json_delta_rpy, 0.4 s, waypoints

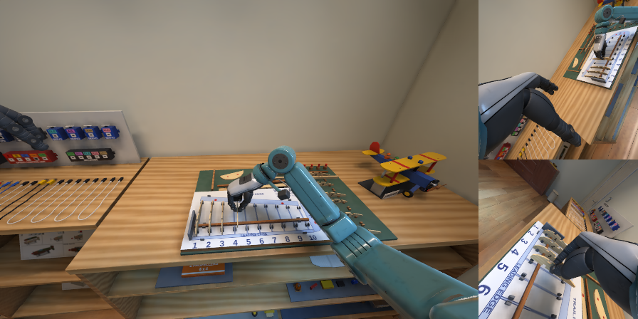R 518 -141 79, 4 7 -100, 38 92 8, 0, tips 15 42 124, 16 55 125, 7 45 63. L 478 257 368, 0 0 -100, -76 65 0, 96, tips 15 12 123, 21 -106 124, 4 -106 125. Base. Head -19 32. Camera 176 -29 488, 81 -27 -52, -32 -95 0

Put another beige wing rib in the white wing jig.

{"right": {"position": {"x": 2.6, "y": 12.0, "z": -13.3}, "rotation": {"roll": 0.5, "pitch": -0.2, "yaw": 2.8}, "thumb": {"thumb_x": 1.0, "thumb_y": 7.9, "thumb_z": -3.3}, "index": {"index_x": 1.0, "index_y": -8.2, "index_z": -3.1}, "middle": {"middle_x": 0.0, "middle_y": -0.6, "middle_z": 0.5}}, "left": {"position": {"x": 0.0, "y": -0.3, "z": 0.4}}, "base": {"forward": 0.0, "left": -0.2, "turn_left": 0.0}, "head": {"pan": 0.1, "tilt": 0.0}}
